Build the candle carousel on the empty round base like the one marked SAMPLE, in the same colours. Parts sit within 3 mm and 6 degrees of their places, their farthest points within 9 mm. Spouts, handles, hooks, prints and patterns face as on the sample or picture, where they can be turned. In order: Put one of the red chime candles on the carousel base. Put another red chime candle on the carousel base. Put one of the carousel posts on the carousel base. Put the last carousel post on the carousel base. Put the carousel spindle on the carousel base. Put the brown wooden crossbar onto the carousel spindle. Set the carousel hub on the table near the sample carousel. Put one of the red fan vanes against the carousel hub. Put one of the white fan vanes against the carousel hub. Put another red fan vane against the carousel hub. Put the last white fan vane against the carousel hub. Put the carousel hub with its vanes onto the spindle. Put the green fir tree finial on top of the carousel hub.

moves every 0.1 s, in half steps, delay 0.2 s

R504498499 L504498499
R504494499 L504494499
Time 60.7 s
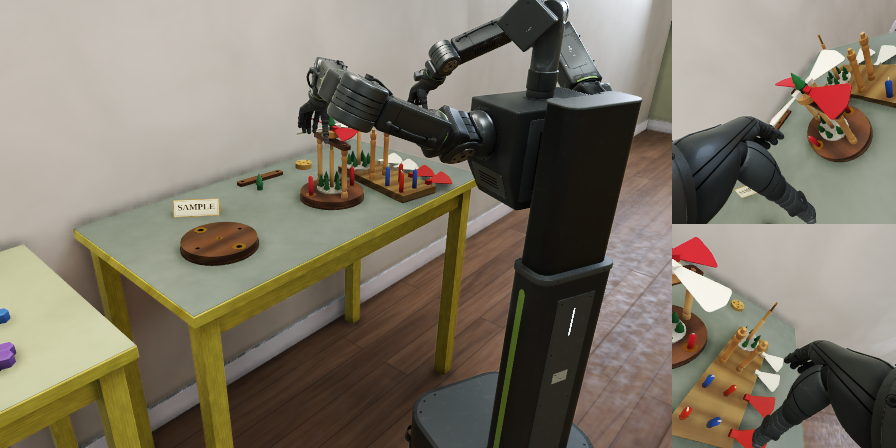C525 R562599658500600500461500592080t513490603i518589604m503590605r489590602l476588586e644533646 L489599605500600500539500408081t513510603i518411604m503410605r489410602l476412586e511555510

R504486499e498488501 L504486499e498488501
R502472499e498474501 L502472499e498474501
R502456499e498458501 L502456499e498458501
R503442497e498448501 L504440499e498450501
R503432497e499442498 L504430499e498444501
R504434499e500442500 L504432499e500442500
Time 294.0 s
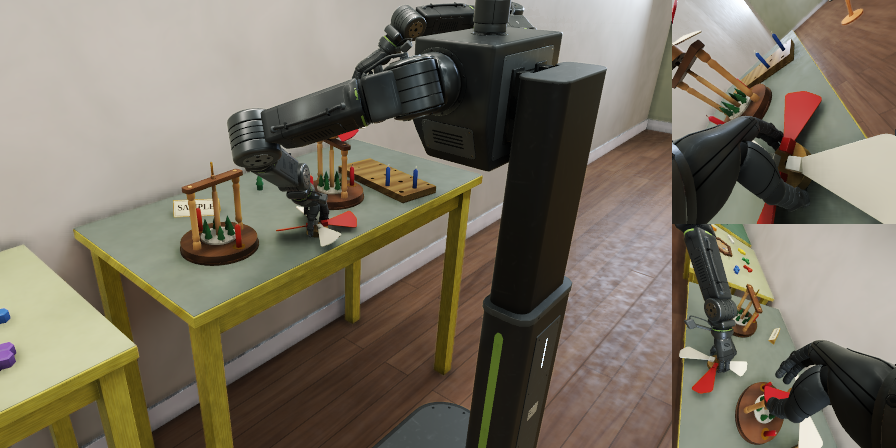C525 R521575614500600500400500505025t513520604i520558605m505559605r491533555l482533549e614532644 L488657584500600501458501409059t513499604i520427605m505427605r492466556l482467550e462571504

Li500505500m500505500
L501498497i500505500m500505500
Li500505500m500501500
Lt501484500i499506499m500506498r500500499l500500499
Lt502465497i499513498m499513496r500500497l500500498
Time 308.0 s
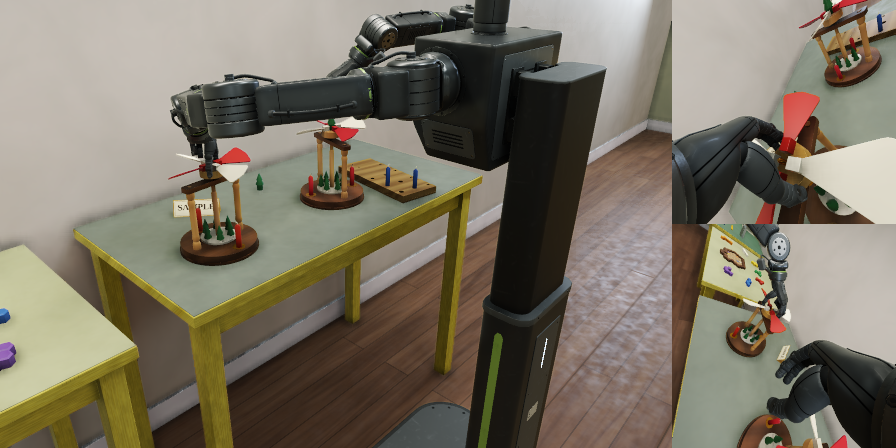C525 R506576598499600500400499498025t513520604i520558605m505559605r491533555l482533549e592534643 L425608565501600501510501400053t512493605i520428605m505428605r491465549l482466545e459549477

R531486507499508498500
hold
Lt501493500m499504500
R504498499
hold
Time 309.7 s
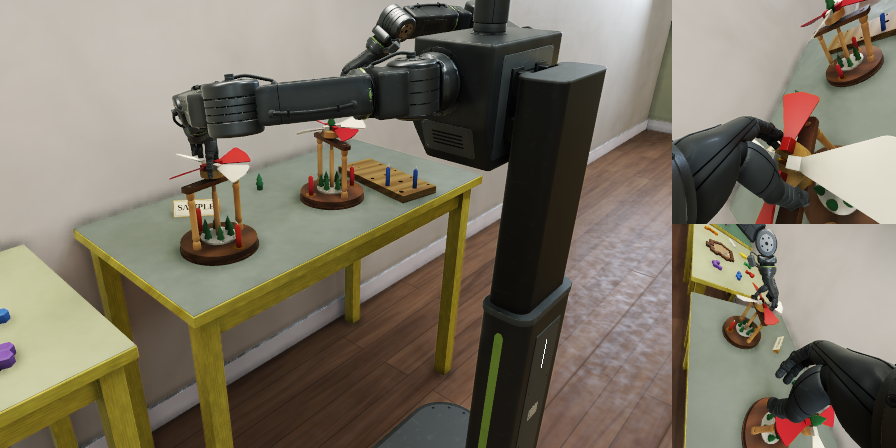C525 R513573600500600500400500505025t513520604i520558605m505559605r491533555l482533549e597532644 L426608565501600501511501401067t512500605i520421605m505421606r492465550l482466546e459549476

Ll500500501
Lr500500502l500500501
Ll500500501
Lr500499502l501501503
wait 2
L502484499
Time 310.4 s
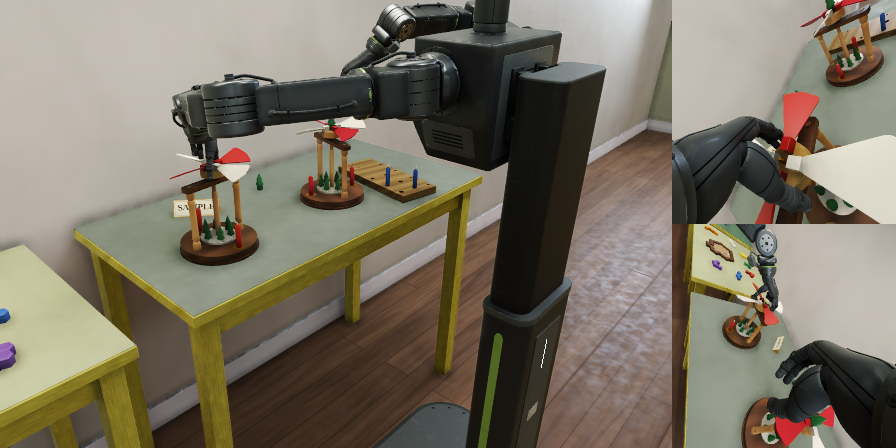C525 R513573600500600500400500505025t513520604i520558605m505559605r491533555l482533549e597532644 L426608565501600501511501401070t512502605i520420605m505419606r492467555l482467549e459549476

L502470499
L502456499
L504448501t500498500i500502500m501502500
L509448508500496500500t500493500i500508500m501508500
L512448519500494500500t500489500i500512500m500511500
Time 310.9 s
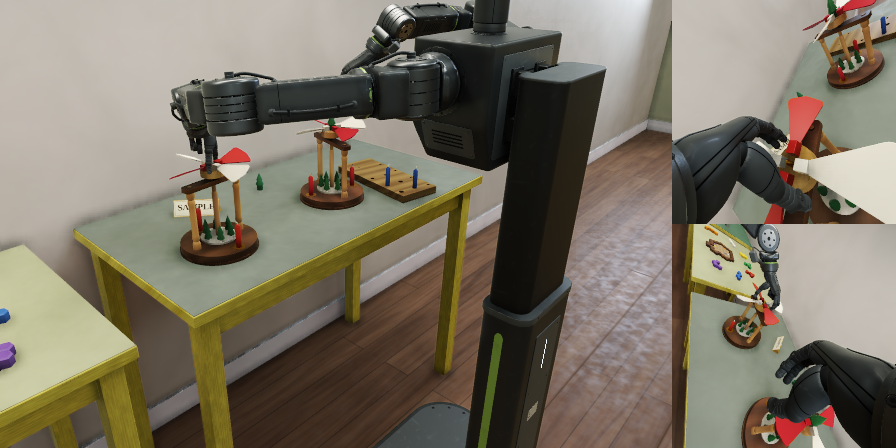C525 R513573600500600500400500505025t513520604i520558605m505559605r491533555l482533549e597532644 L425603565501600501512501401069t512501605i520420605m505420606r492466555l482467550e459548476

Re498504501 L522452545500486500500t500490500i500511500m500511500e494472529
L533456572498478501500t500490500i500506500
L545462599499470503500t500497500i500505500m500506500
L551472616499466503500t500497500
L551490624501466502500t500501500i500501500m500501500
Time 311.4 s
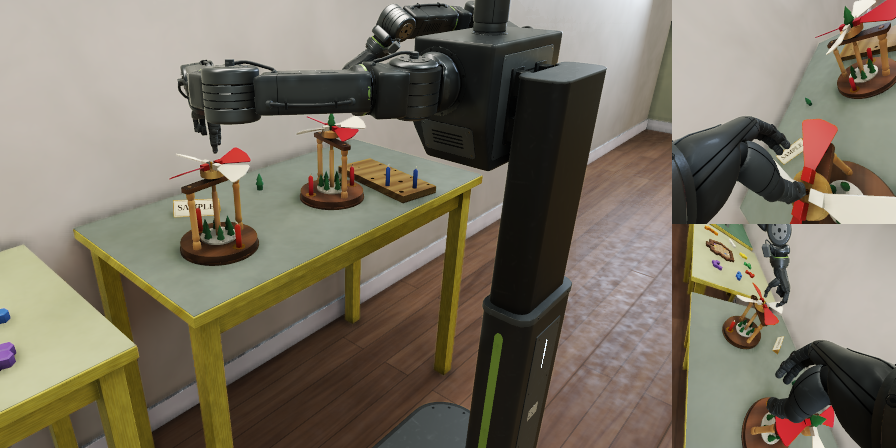C525 R513573600500600500400500505025t513520604i520558605m505559605r491533555l482533549e597533644 L430593575501600500522500402042t513488605i520434605m505434606r492466555l482467550e458543482

L547508626501466502500t500496499i500502500m500503499r500500499
L542532621501468502500t500498500i500501500m500501500r500499500e507504624
L536552610501468502500t500497500i500502500m500502500r500499500e514510619
L529560594503470501500t500499500i499500500m500499500r500500501
L523558575503472501500
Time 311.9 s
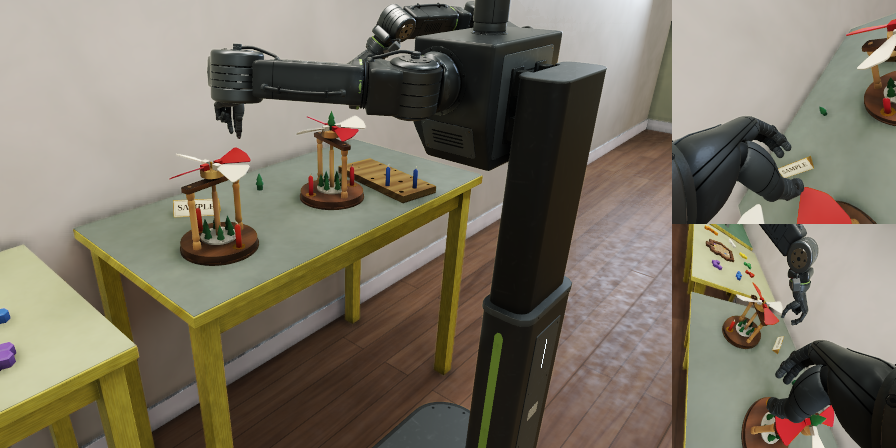C525 R513573600500600500400500505025t513520604i520558605m505559605r491533555l482533549e597533644 L438596599500600499544499410036t513485605i520437605m505437606r492466555l482467550e458541505

L518546551502476499500
L514534531500482500500
L507518517i501500500
hold
hold
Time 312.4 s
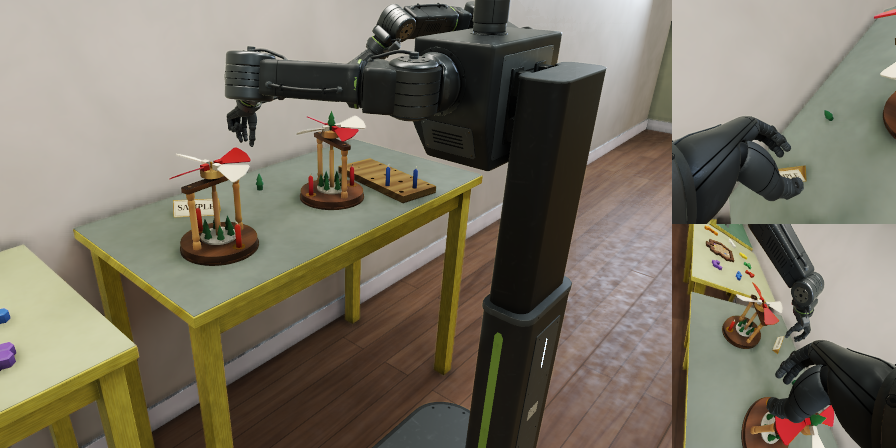C525 R513573600500600500400500505025t513520604i520558605m505559605r491533555l482533549e597533644 L441605611500600499557500418036t513485604i519437605m505436605r492466556l482467550e461545517

hold
L503500497
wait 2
B503500498
B511501490
B522502480
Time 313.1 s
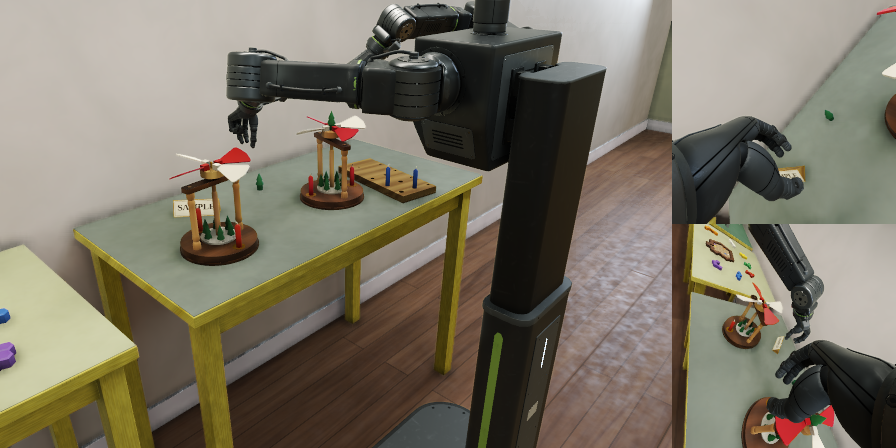C525 R513573600500600500400500505025t513520604i520558605m505559605r491533555l482533549e597533644 L441605611500600500558500418036t513485604i520437605m505436605r492466556l482467550e461545518

B532503471
B540503464
L497502505 B545504460
B545504460
B541503463
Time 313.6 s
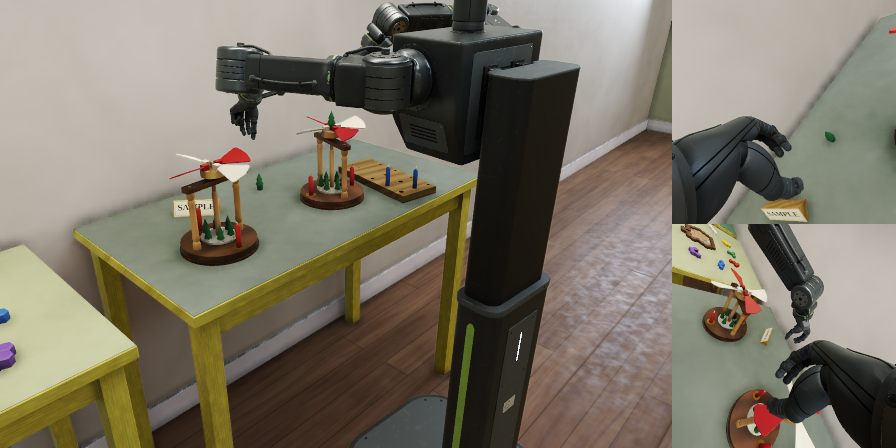C525 R508573619500600500401500516025t513520604i520558605m505559605r491533555l482533549e598533653 L439606638500600499548500412036t513485604i520437605m505436605r492466556l482467550e449545544

B535502469
B525502477
B514501487
hold
hold
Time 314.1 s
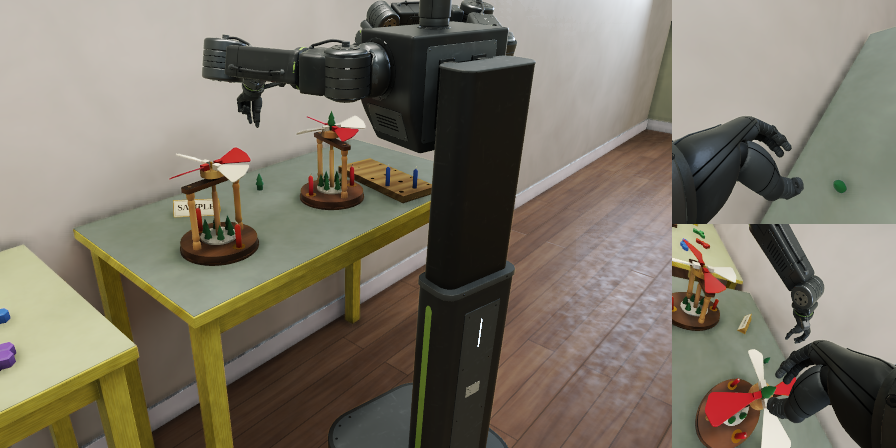C525 R507574638500600500403500526025t513520604i520558605m505559605r491533555l482533549e599533662 L439606663500600499539499408036t513485604i520437605m505436605r492466556l482467550e439545567

hold
hold
hold
hold
hold
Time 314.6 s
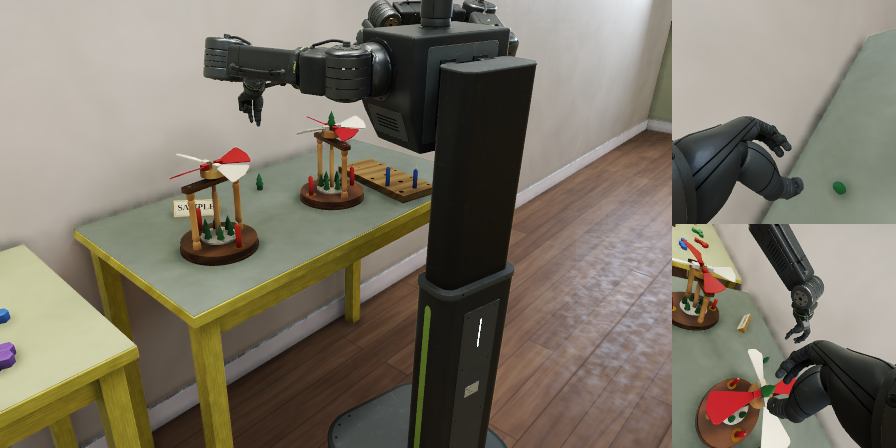C525 R507573637500600500403500526025t513520604i520558605m505559605r491533555l482533549e599533662 L440605662500600500539500408036t513485604i520437605m505436605r492466556l482467550e439545568

hold
hold
hold
hold
hold
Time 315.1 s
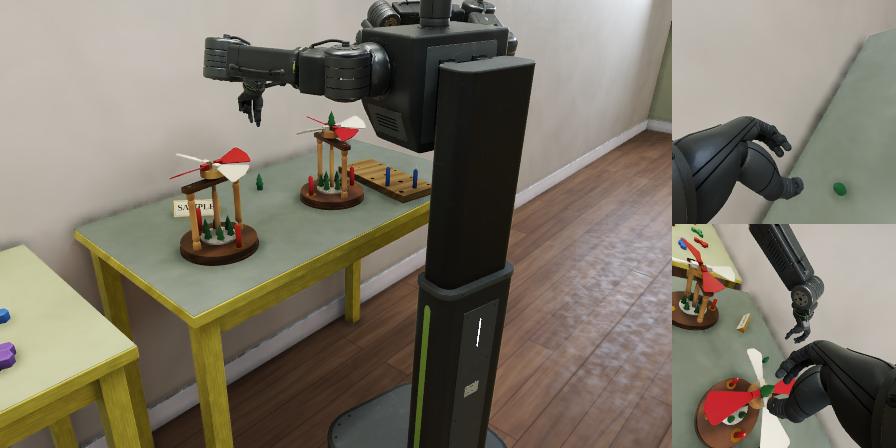C525 R507573637499600500403500526025t513520604i520558605m505559605r491533555l482533549e599533662 L440605663500600500539500408036t513485604i520437605m505436605r492466556l482467550e439545567

L501516496500502500500
L500534494
L499568490500504500500
L497596490500502500500
L498620494502500499500
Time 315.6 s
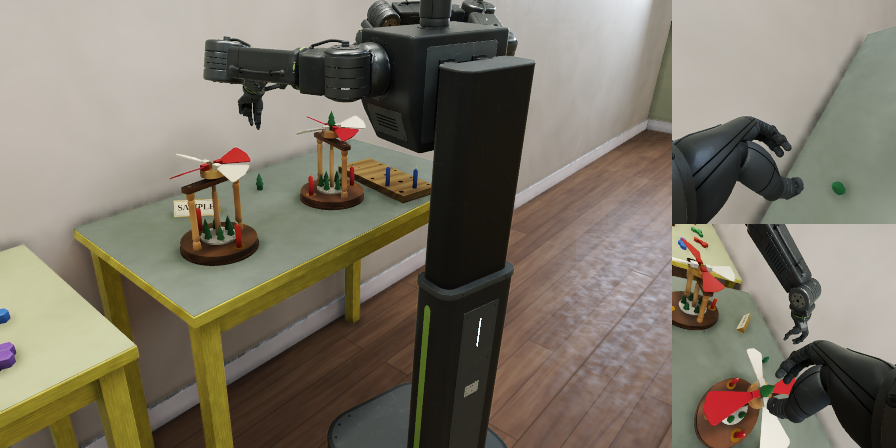C525 R507573637500600500403500526025t513520604i520558605m505559605r491533555l482533549e599533662 L440610662500600499538500408036t513485604i520437605m505436605r492466556l482467550e439547568

L501630497502496499500e524568524
L504622501
L504604501
L504578499
L504552499
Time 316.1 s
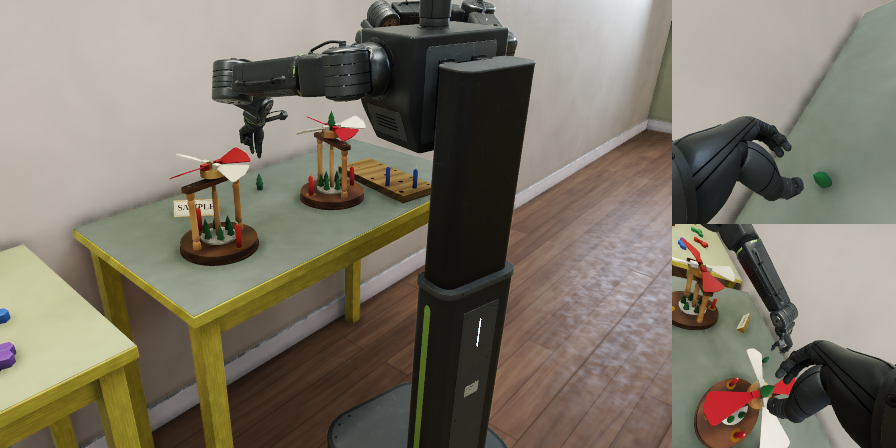C525 R507573637500600500403500526025t513520604i520558605m505559605r491533555l482533549e599533662 L439634662500600500539500408036t513485604i520437605m505436605r492466556l482467550e443560571

L501528497
L501512497
hold
hold
hold
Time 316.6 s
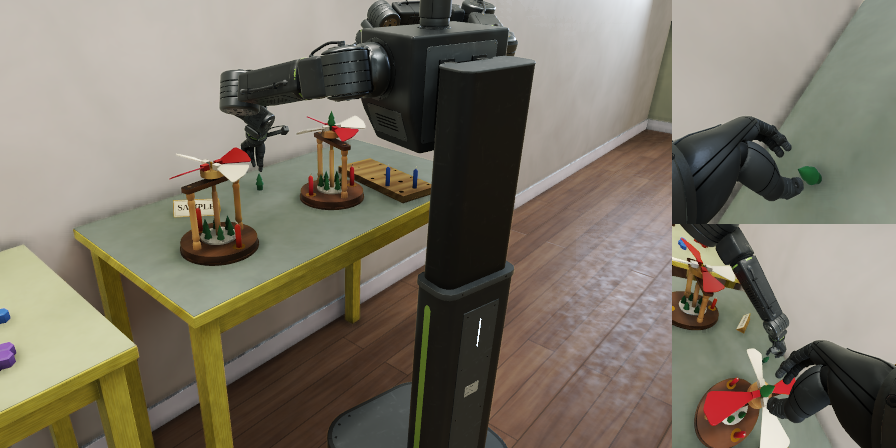C525 R507573637500600500403500526025t513520604i520558605m505559605r491533555l482533549e599533662 L439641662500600500539500408036t513485604i520437605m505436605r492466556l482467550e445565572

hold
hold
hold
L501498496
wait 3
L503516497
L503534497t500497500i500503500m500503500
L503550497i500502500m500502500r500500499
L501552497t500493499i499504499m500504499r500500498l500500499
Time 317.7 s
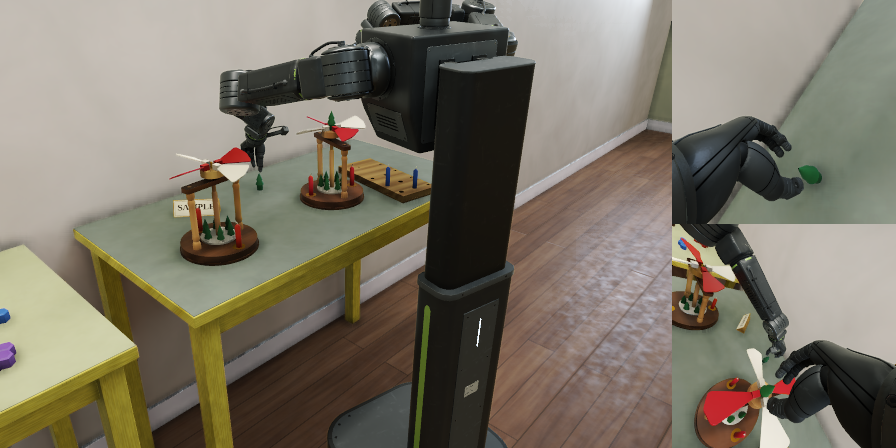C525 R507573637500600500403500526025t513520604i520558605m505559605r491533555l482533549e599533662 L439643662500600500539500408036t513485604i520437605m505436605r492466556l482467550e446566572

L503546497t500496500i500505500m500504500r500500499l500500501
L502532499t500496500i500505500m500505500r500500501l500500501
L501520497t500497500i500504500m500504500r500500501
Lt500497500i500505500m500505500
Lt500496500i500505500m500505500
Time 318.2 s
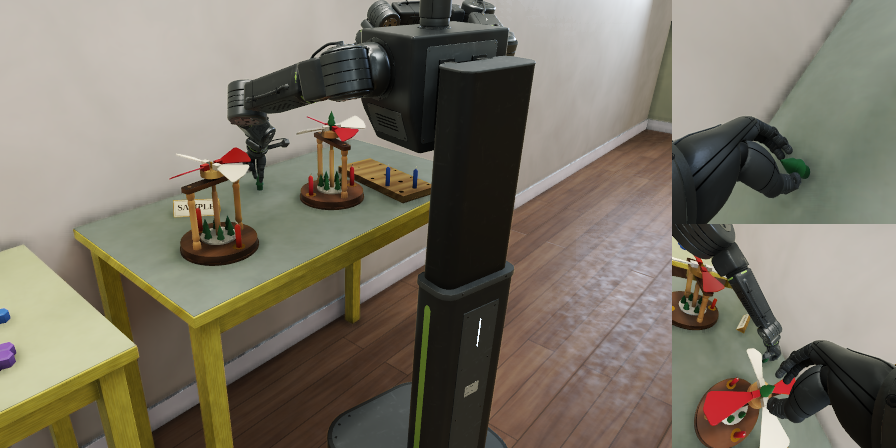C525 R507573637500600500403500526025t513520604i520558605m505559605r491533555l482533549e599533662 L439652662500600500539500408023t513478604i520443605m505442605r492466555l482467550e450572574

Li500505500m500505500
Lt500497500i500505500m500505500
Lt500501500i500500499m500505500
Lt500497499i500501499m500501499l500500499
Lt501491497i499503499m500502498r500500498l500500498
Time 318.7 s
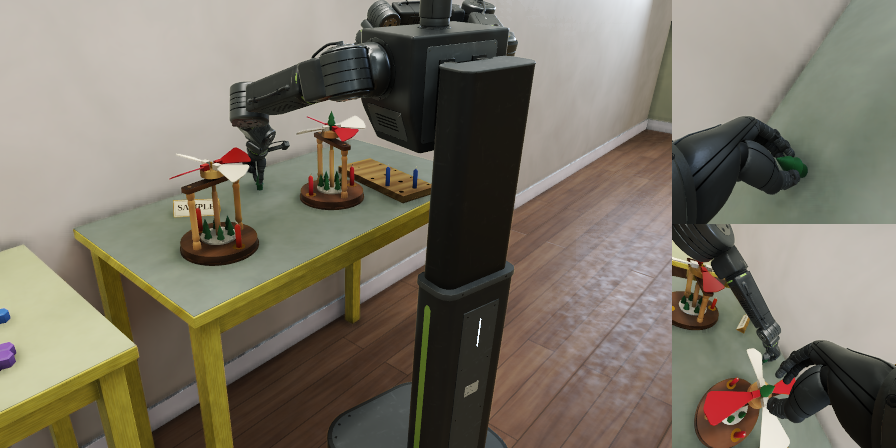C525 R507573637500600500403500526025t513520604i520558605m505559605r491533555l482533549e599533662 L439653662500600500539500408014t513476605i520449606m505449606r492466556l482467550e450572574

hold
Lt500494498m500502499r500500497l501500498
L503490497t500495499l501500498
L503478497i499504499r500500498
L500460487m500503499r500500498l500500498e478470490
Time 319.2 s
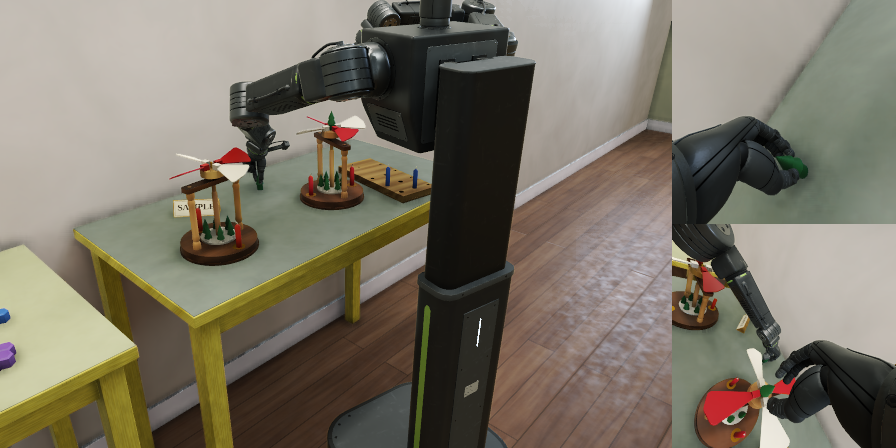C525 R507573637500600500403500526025t513520604i520558605m505559605r491533555l482533549e599533662 L439653662500600500539500408013t513474604i520449605m505448605r492466553l482467548e450572574

L496442472t501494499r500500498l500500498
L489424451500502500500r500499498
L484410428t501493499i500504499l500499498
L480402408t501492498m500503499r500499498
L477398398
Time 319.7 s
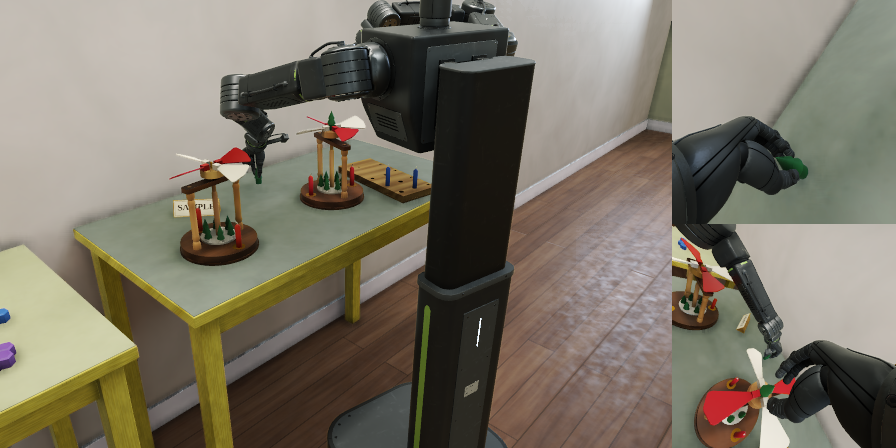C525 R507573637499600500403500526025t513520604i520558605m505559605r491533555l482533549e599533662 L438643658500600500539500408013t513474604i520449605m506449605r492466550l482467545e441563567

L475398393i499505498m499504498r500499498l500499499e446434387
L475398393e457434388
L475398393
L473398393
L471398394
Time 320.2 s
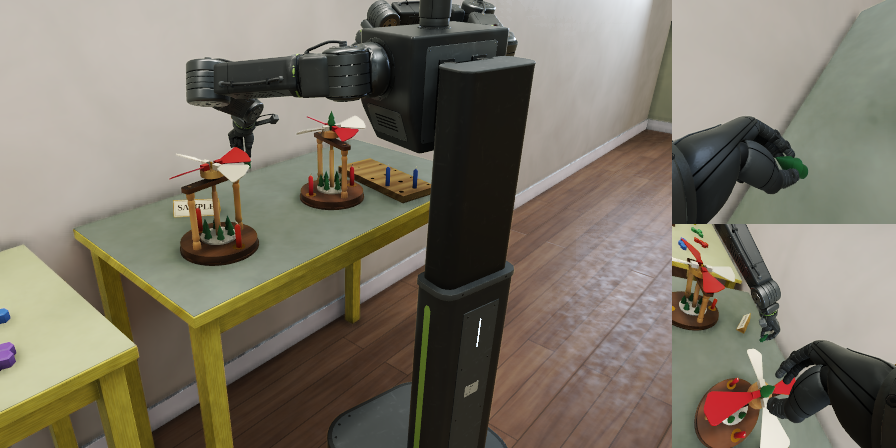C525 R507573637500600500403500526025t513520604i520558605m505559605r491533555l482533549e599533662 L433623638500600501539501408012t513474604i520450605m505449605r492465548l482465543e430551544

L471400392
L473408387
L479420377
L486434368
L493444362
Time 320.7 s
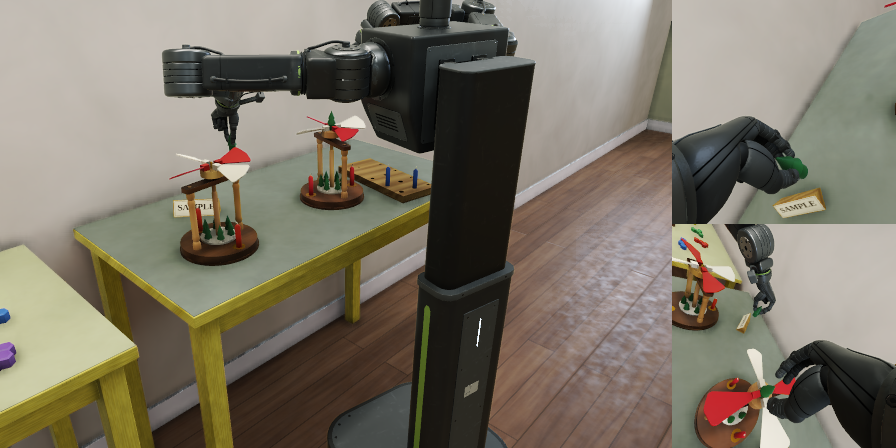C525 R507573637500600500403500526025t513520604i520558605m505559605r491533555l482533549e599533662 L427604616500600501539501408012t513474604i520450605m505449605r492465548l482465543e429544518

L496454359498498501500
L499458356
L502464357
L504470363e581534377
L504478377
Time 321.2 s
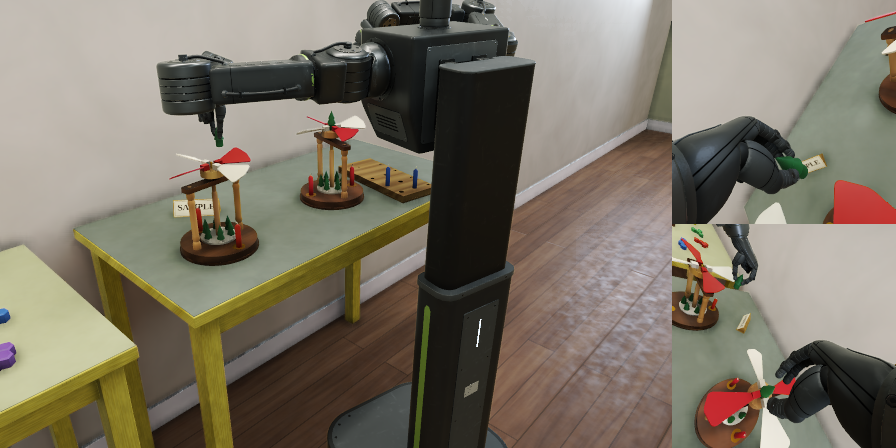C525 R507573637500600500403500526025t513520604i520558605m505559605r491533555l482533549e599533662 L425593589499600501540501408012t513474604i520450605m505449605r492465548l482465543e440546489

L504488398499502498500
L504500425
L502510453
L503514476
hold
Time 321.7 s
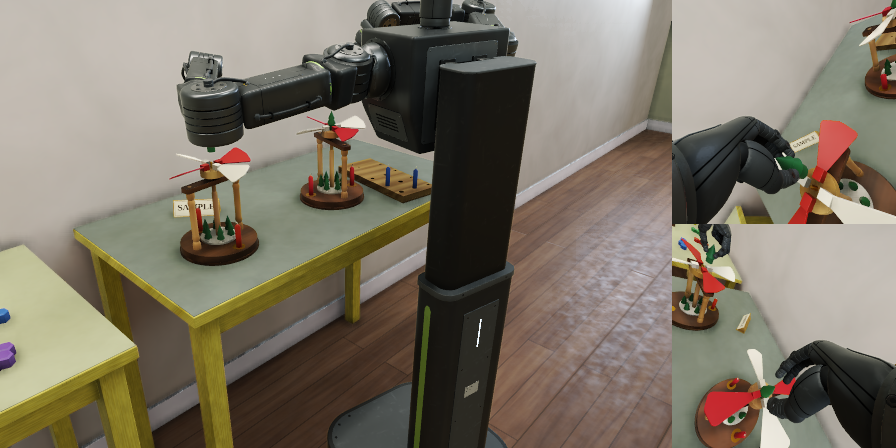C525 R507573636500600500403500526025t513520604i520558605m505559605r491533555l482533549e599533662 L425590567500600501539501408012t513474604i520450605m505449605r492465548l482465543e453552472

L503506497t500492498m501503499r499499499l500500499
hold
hold
hold
hold
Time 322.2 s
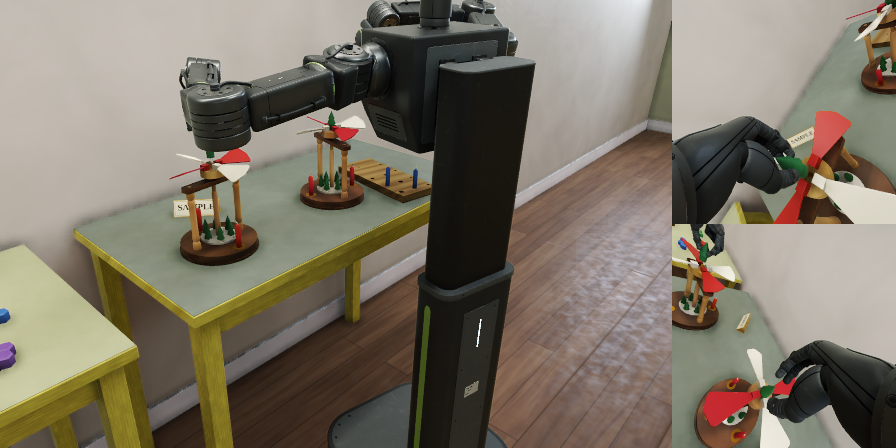C525 R507573637500600500403500526025t513520604i520558605m505559605r491533555l482533549e599533662 L425592566500600500539500408012t512474604i520450605m506449605r491464547l482465542e454552472

hold
L503498501
hold
hold
L504498501
Lt502493498
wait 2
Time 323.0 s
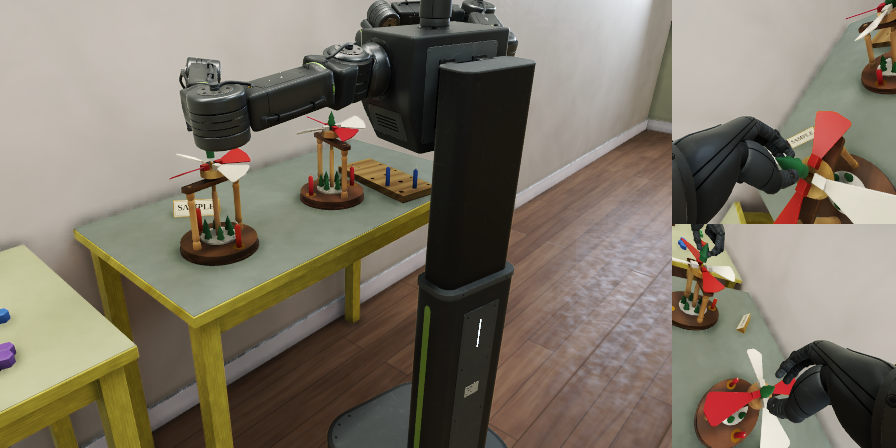C525 R507573637500600500403500526025t513520604i520558605m505559605r491533555l482533549e599533662 L425592566500600500539500408012t512474604i520450605m506449605r491464547l482465542e454552472

L504504499502500506500
L505508496504500511500
L505512496504500511500
L505512496
L504512499
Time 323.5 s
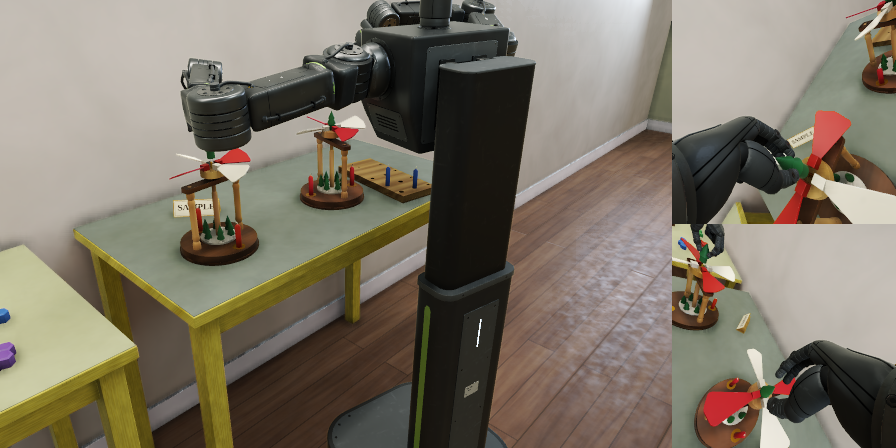C525 R507573637500600500403500526025t513520604i520558605m505559605r491533555l482533549e599533662 L426593566497600501539503408012t513474604i520450605m506449605r491464547l482465542e455552471

L502512499
L502516499
L504518499
L504514499
hold
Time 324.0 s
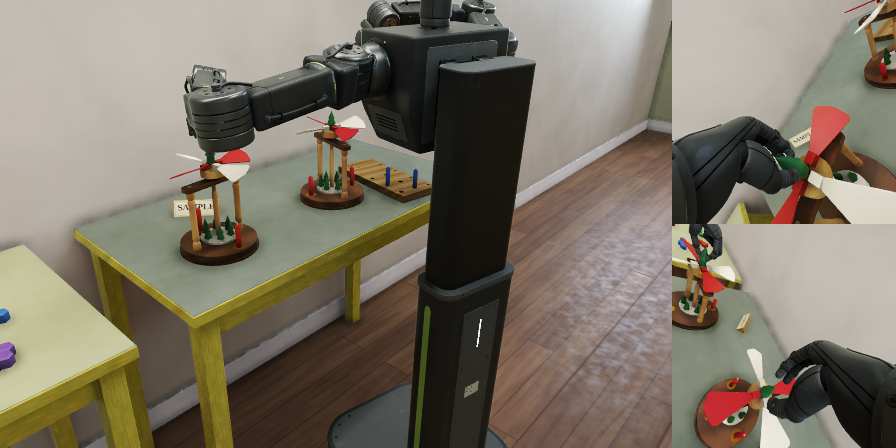C525 R507573637500600500403500526025t513520604i520558605m505559605r491533555l482533549e599533662 L425596566495600502539504408012t513474604i520450605m506449605r491464547l482465542e455552470

hold
L502504499
hold
hold
L502512499t502488497i499507498m499506498l500500501
L501520497t502484495i498509497m499507497
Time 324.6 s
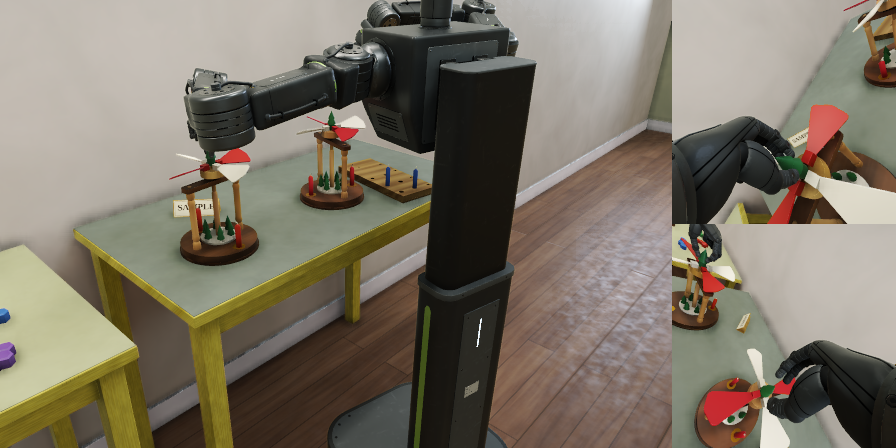C525 R507573637500600500403500526025t513520604i520558605m505559605r491533555l482533549e599533662 L426597566494600502539504408012t513474604i520450605m506449605r491464547l482465542e455552471

L501526497
L501526497t502483495m500508497
L501522497l501500500
hold
hold
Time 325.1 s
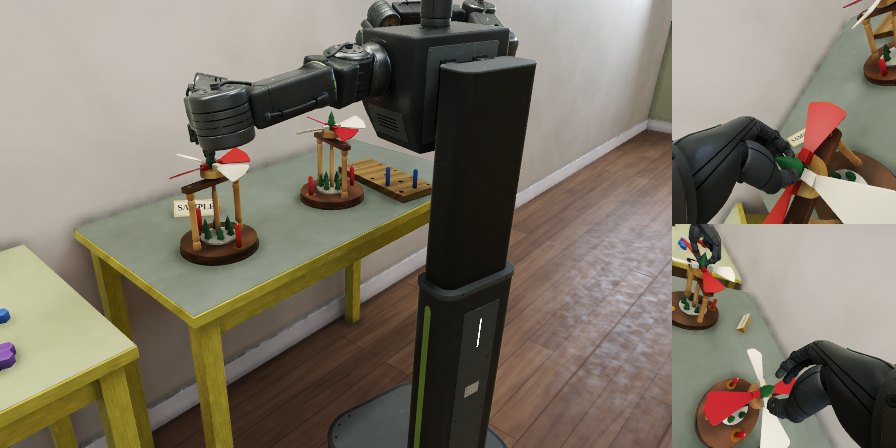C525 R507573637499600500403500526025t513520604i520558605m505559605r491533555l482533549e599533662 L426599566494600503539505408011t513474604i520451605m505449605r491464547l481465543e455551471

hold
hold
L499512496
L501506496
L500502494499496498500
L501500496499494498500t502487496i499506498m500507497
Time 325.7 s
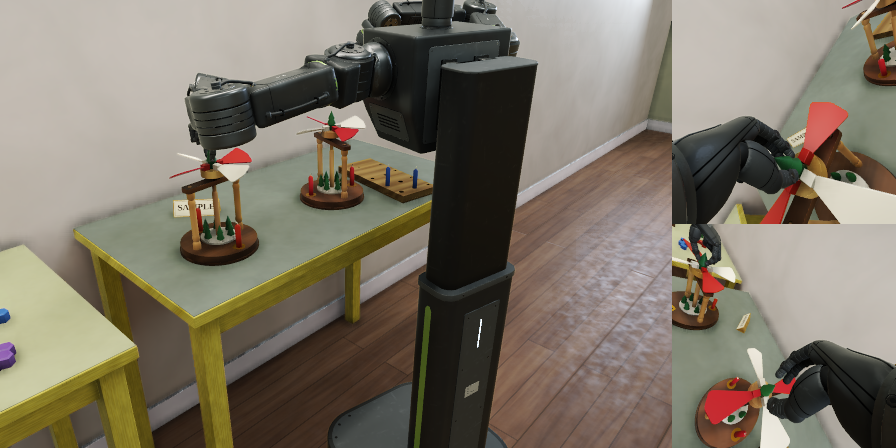C525 R508573637499600500403499526025t513520604i520558605m505559605r491533555l482533549e599533662 L426599566494600503539505408011t512474604i520451605m505448605r491464547l482465543e455551471

L501500496t501496499i500502499m500502499
Lt500501500i500499500m500500499
Lt500502500m500499500
Lt500502500i500498500m500498500
Lt500502500i500498500m500497500
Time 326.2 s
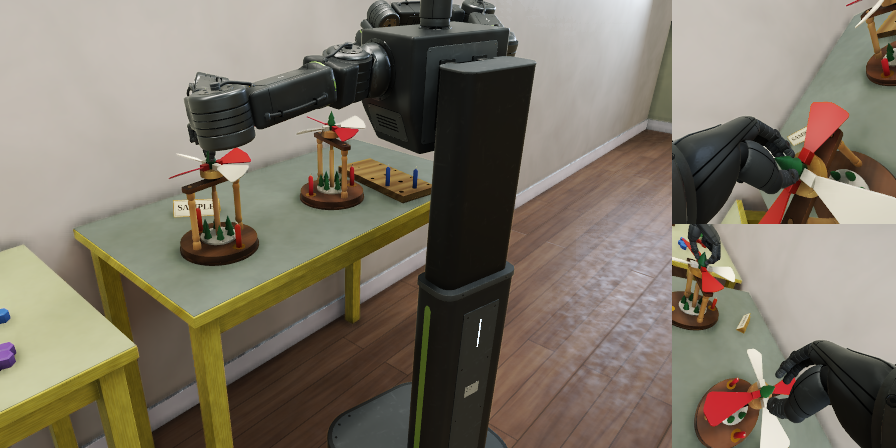C525 R507573637500600500403500526025t513520604i520558605m505559605r491533555l482533549e599533662 L426599565495600502541504409014t512475604i520449605m506448605r491464547l482465543e455552470

Lt500506500i500493500m500494500r500501501l500501501
Lt501507500i500490500m500493500l500500502
Lt501505500i500493500r500502505l500501504
Lr500501503l500501502
Lr500501506l501502503
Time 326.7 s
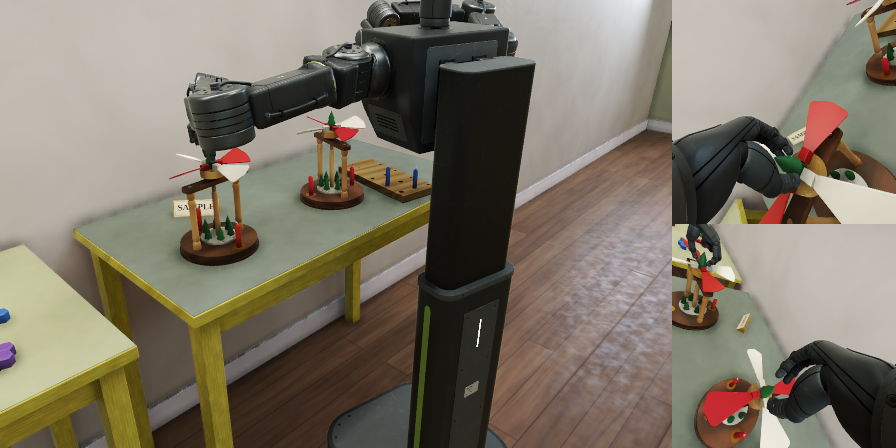C525 R507573637500600500403500526025t513520604i520558605m505559605r491533555l482533549e599533662 L426600565495600502541504409029t512481604i520440605m506440605r491465548l481465544e455552470

Ll501501503
Ll501501502
Ll500500501
Lr500500501l500500501
hold
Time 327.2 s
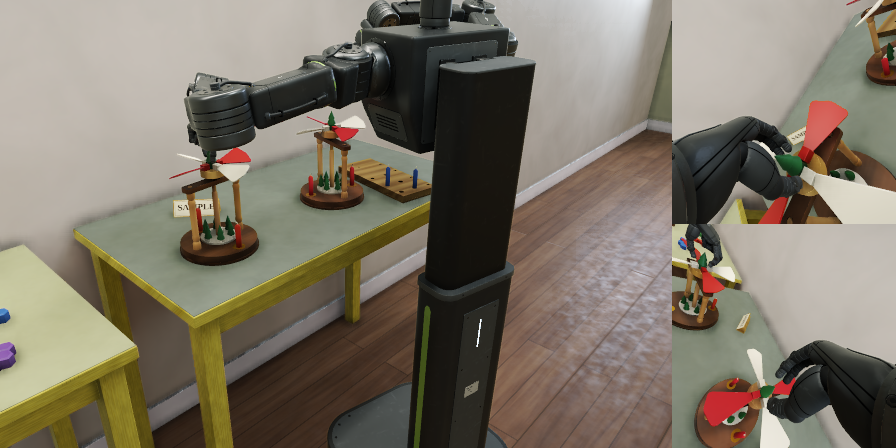C525 R507573637500600500403500526025t513520604i520558605m505559605r491533555l482533549e599533662 L426600565495600502541504409031t513483604i520439605m506439605r491466555l482467550e455552470

hold
Lt500506500i500494500m500494500
L504498499500504500500t500511500i500488500m500488500e499508504
L502498499500508500500t500516500i500484500m500484500
L502500499499514498500t500516500i500484500m500484500
L503500501497518499500
L503502501497520499500
L503500501497522499500
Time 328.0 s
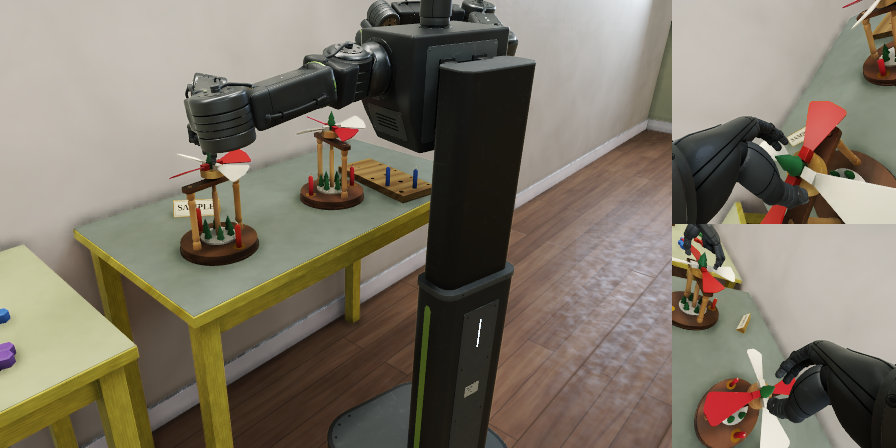C525 R507573637500600500403500526025t513520604i520558605m505559605r491533555l482533549e599533662 L426600565495600502537504407068t512501605i520420605m506420605r491466555l482467550e455552471

L503500501499524496500
L502500499499526496500
L504500501499524496500
L503500501499522498500
L503500501499518498500
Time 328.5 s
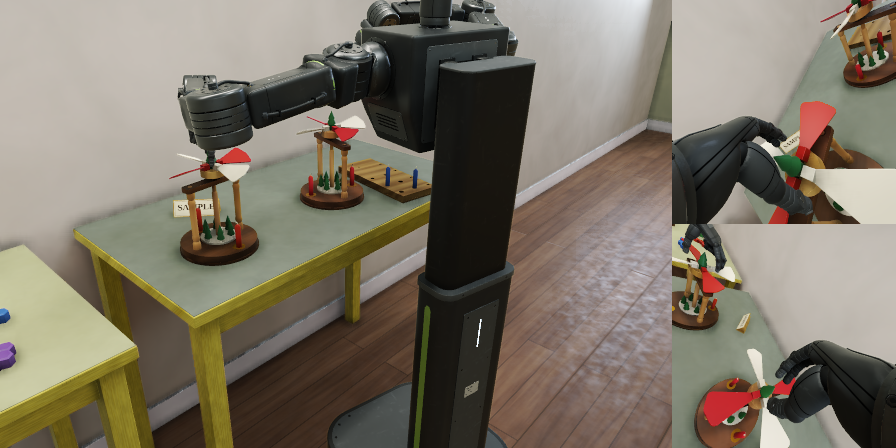C525 R507573637500600500403500526025t513520604i520558605m505559605r491533555l482533549e599533662 L426600566498600501521501402074t512504604i520417605m506417605r491466555l482467550e454551472

L502500499499514498500
L504500499497510499500
hold
hold
hold
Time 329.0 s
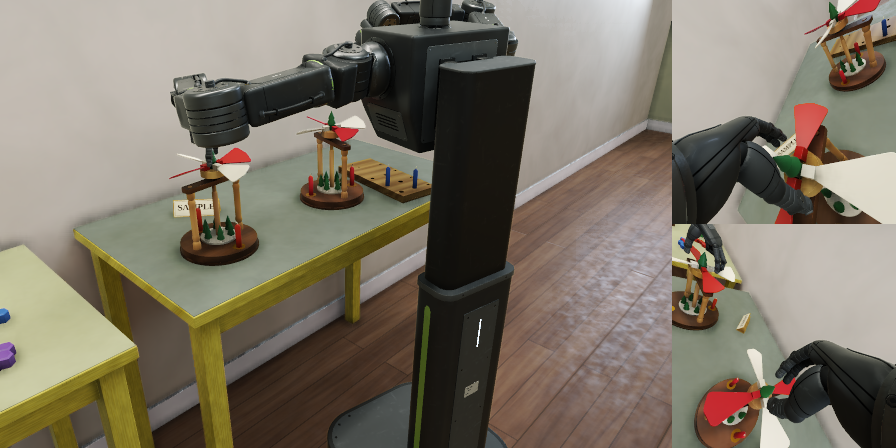C525 R507573637500600500403500526025t513520604i520558605m505559605r491533555l482533549e599533662 L426600566499600500510500401074t512504604i520417605m506417605r491466555l482467550e452551473

hold
L502510499502500499500
L502522499t500497500i500503500m500503500
L502532499t500497501i500502501m500501500
L502536499500502500500t500494501i500503501m500503500r500500498l501499499
L504530499t500496500i500504500m500504500r501500500l501500500
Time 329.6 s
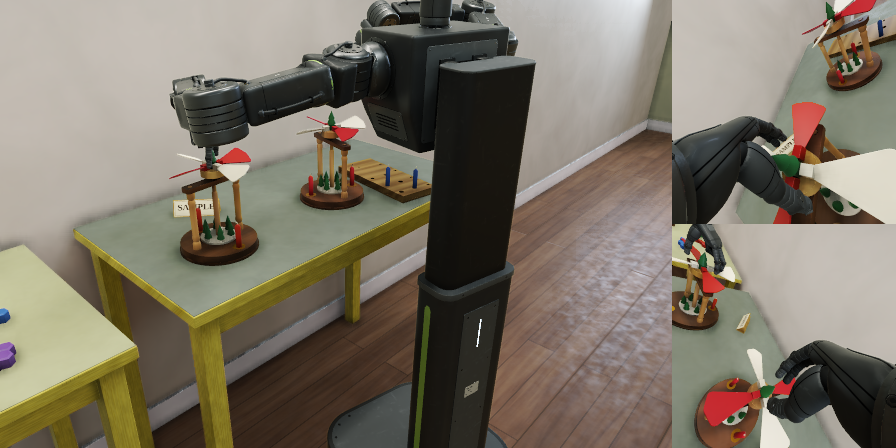C525 R507573637500600500403500526025t513520604i520558605m505559605r491533555l482533549e599533662 L426603566500600501510501400071t513502605i520419605m506419605r491466555l482467550e452551473

L502522499t500498499i500503499m500505500r500500501
Lt500499499i500502499m500505500r500500501l500500501
Lt500497500i500504500m500505500
Lt500495500i500506500m500505500
L504500499t500495500m500505500
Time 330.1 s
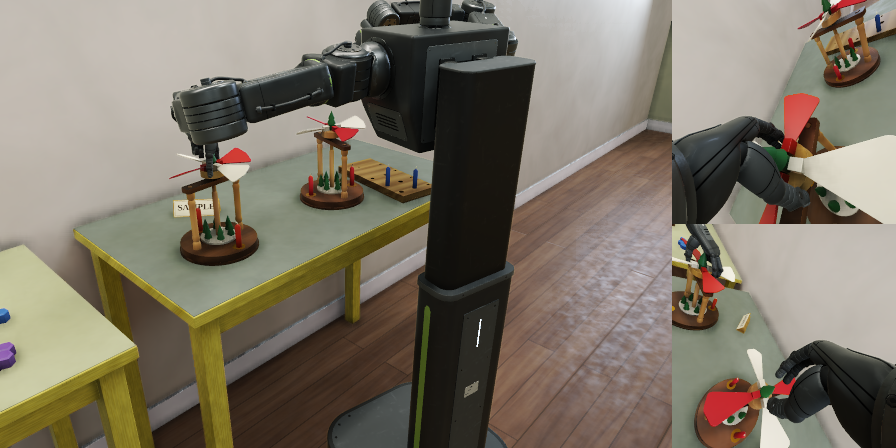C525 R507573637500600500403500526025t513520604i520558605m505559605r491533555l482533549e599533662 L426608566500600500509500400061t513498604i520423605m506425605r492466556l482467550e451550474

Lt500496500i500505500m500505500
Lt500498500i500501500m500501500
Lt500493500i500503500m500502499r500500498l500500498
L502498499t500492500
Li499504500m500503500r500500497l501500498
